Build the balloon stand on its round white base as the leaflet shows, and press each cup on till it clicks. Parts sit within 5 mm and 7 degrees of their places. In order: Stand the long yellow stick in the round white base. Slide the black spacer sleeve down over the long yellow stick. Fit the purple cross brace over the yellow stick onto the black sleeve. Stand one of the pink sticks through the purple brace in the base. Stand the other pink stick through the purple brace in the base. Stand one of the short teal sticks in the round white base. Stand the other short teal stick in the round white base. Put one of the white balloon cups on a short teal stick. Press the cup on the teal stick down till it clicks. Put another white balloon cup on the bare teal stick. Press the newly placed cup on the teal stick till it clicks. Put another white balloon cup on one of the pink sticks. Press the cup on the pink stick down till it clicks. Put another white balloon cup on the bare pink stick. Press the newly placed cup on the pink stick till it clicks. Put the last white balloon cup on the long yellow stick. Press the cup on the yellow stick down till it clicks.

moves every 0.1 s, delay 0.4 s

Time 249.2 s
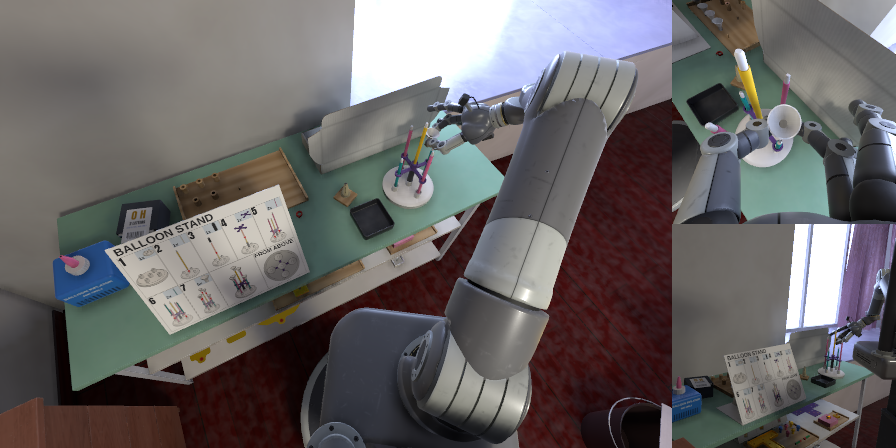C561 R571680425431568526529493595010t500481675i530593677m500514677r470593677e578574339

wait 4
R501501499500500499500
R503502499499500498500
R504501499499500498500
R504501498499500497500
R505502498
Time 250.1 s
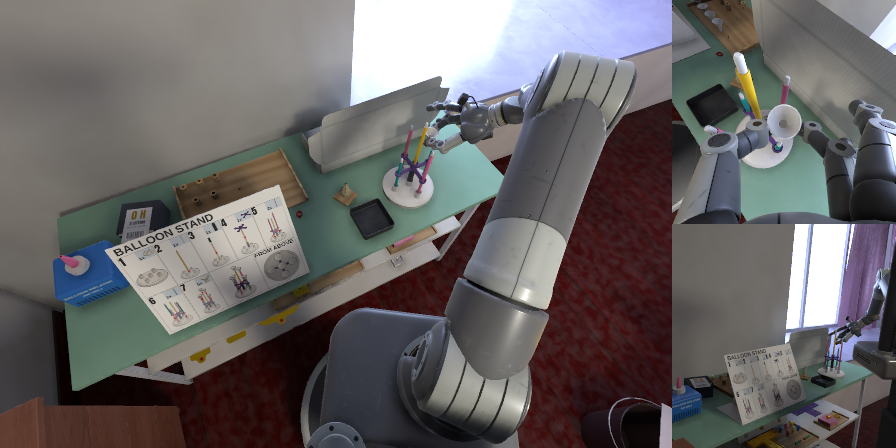C561 R570680425431568526529493595010t500481675i530593677m500514677r470593677e578574339

R505502498500500497500
R506502498499500497500
R504501498499500497500
R504502498499500497500
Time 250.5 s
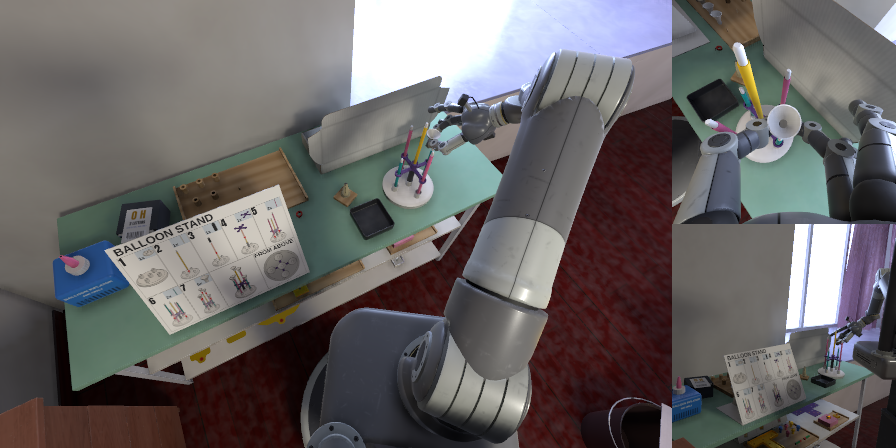C561 R572681424434571525529493595010t500481675i530593677m500514677r470593677e577573339

R504502499
R503503499500500498500
R502505499
R500505500
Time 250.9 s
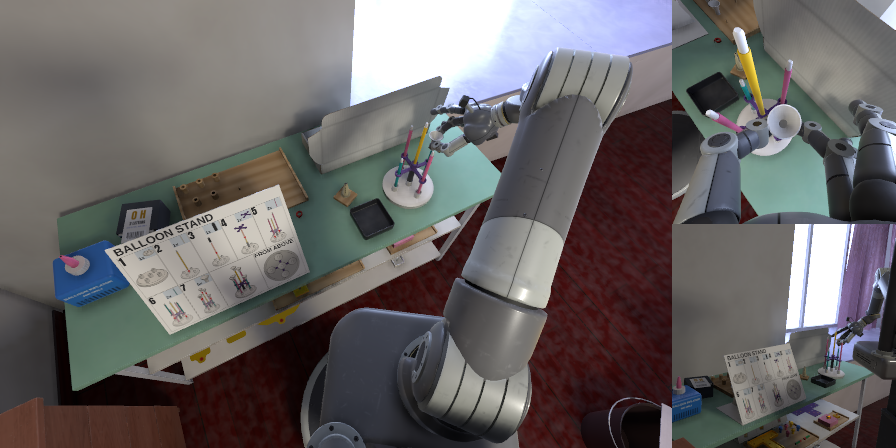C561 R574682423437574524529493595010t500481675i530593677m500514677r470593677e576572339

R500506500
R500506500
R500505499
R500505499
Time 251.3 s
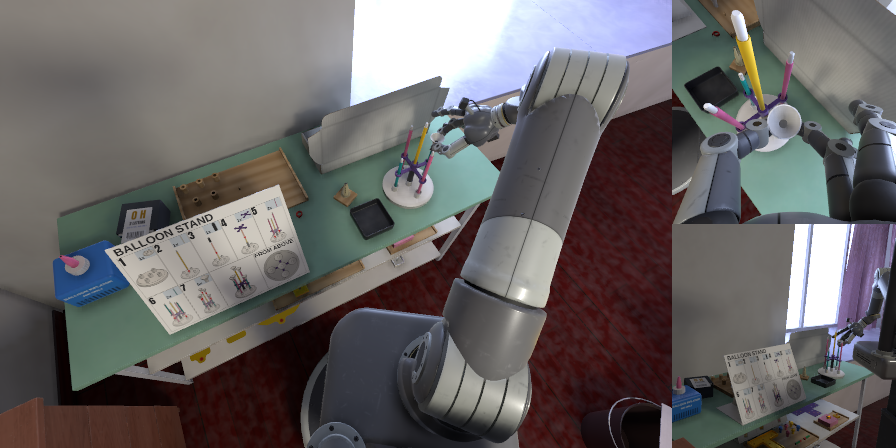C561 R576683423439575524529493595010t500481675i530593677m500514677r470593677e575572339

R500506499
R500506499
hold
Rt500511496i500501500r500501499
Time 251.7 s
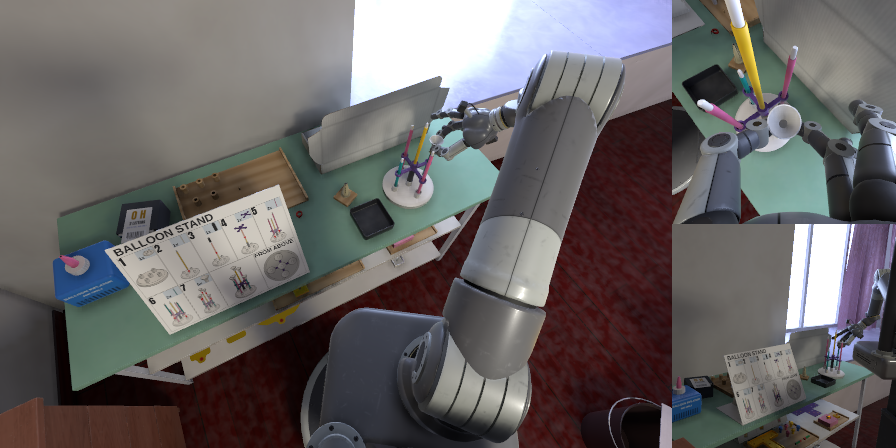C561 R576686423439575524529493595010t500481675i530593677m500514677r470593677e575574340

R500501500t500514494m500479490
Rt500511496m500483493
hold
Rt500504498m500493497
R500500500t500499500m500501500
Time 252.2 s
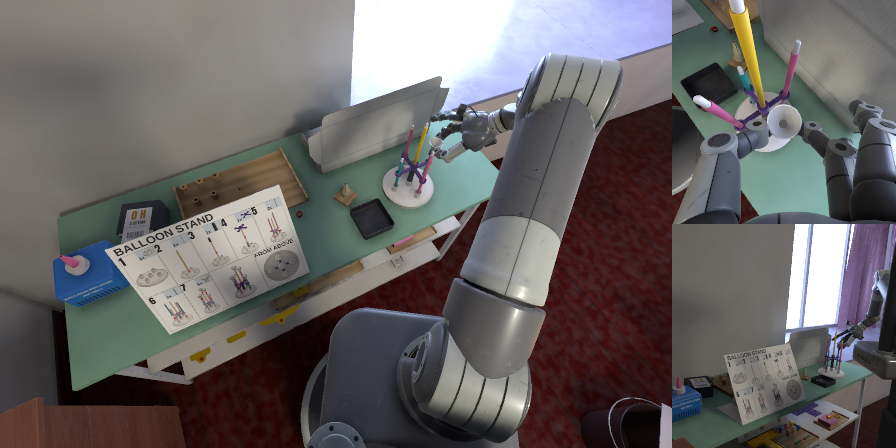C561 R576687422438575524529493595010t500481675i530594677m500514677r470594677e576575340

Rt500498500m500501500r500499500
Rt500497500m500502500
R505499499t500496500m500503499
R511498497
R515498495i500509496m500504500r500509496
R515498495t500499501i500517491m500504501r500515493
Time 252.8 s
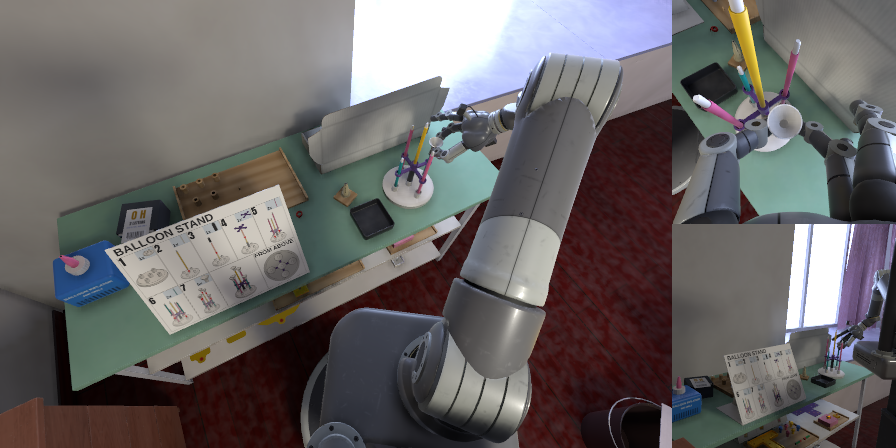C561 R576687422439575524529493595015t500479675i530594677m500517677r470594676e576575340

R510499497t500499501i500517490r500521488
Ri500515490m500502501r500516490
Ri500513490r500513491
Ri500511491r500510493
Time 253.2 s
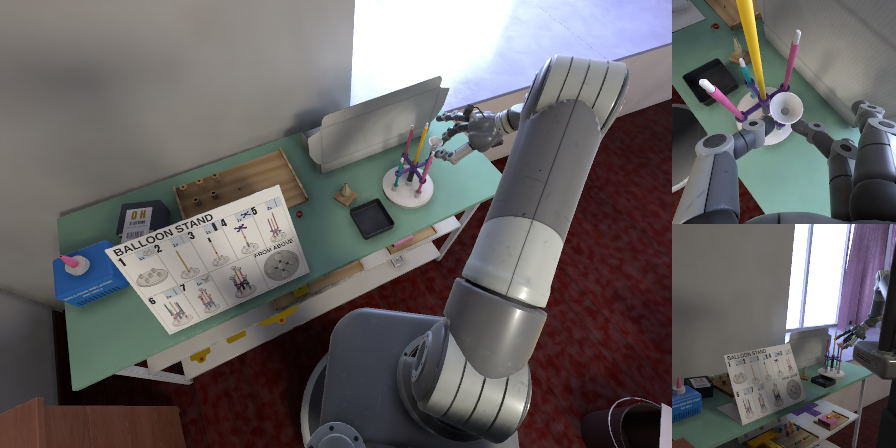C561 R580687421439575524529493595021t500476675i530600674m500520677r470598674e577575340

Rm500501500r500507494
hold
R500499500t500502500i500502498m500498500r500502498
R504496499t500504500i500501499m500496500
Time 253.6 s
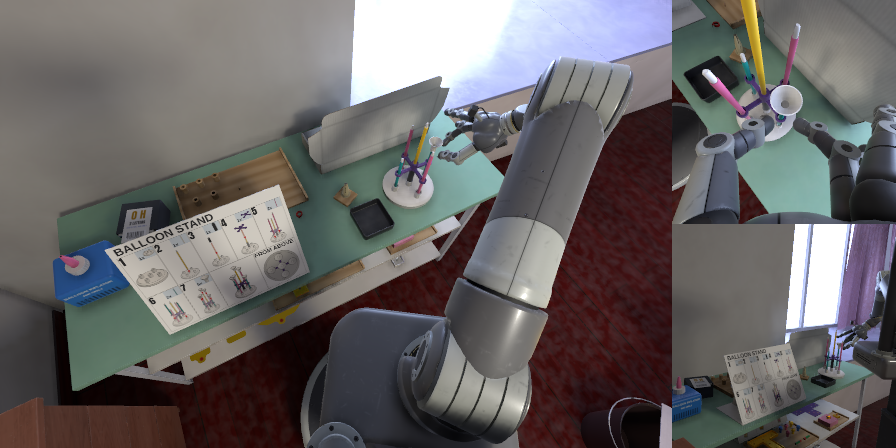C561 R582687420439575524529493595025t500475676i530619662m500523678r470619662e579576339

R509493498t500504500m500496500
R510488497t500504500m500495500
R507483498t500504500m500495500
R501479500498499501500t500504500m500495500
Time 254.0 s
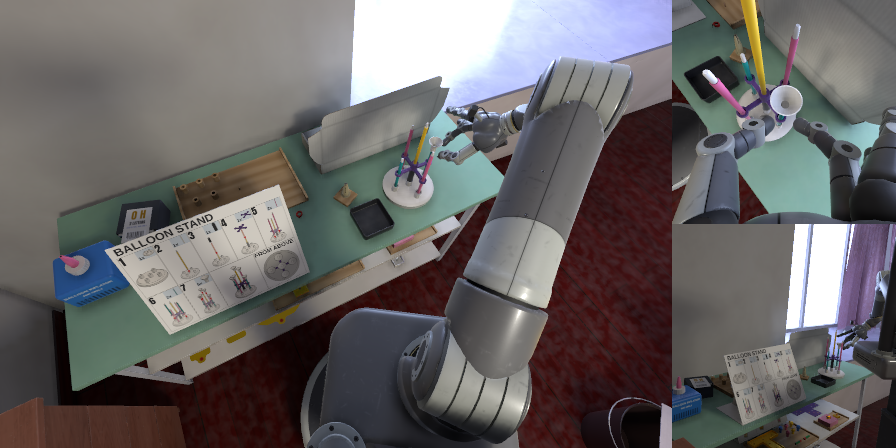C561 R582686420439575524529493595023t500476676i530624657m500522678r470624657e579576339

R495479502497499501500t500504500m500495500
R488484505498500501500t500504500m500495500
R481491505t500504500m500495500
R480499505t500504500m500495500
